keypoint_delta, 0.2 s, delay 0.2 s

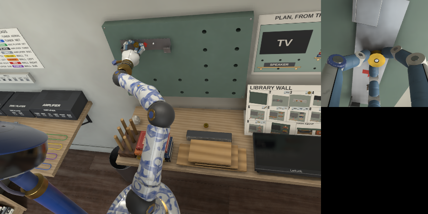R -241 634 1033, 22 1 98, 31 -95 -6, 22, tips 0 -16 146, 21 10 146, -16 8 146. Base. Camera 1186, -13 73 67, 98 18 0

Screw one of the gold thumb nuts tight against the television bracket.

R496498500486467502509527497t500516492i483491491m518494491 B500500500
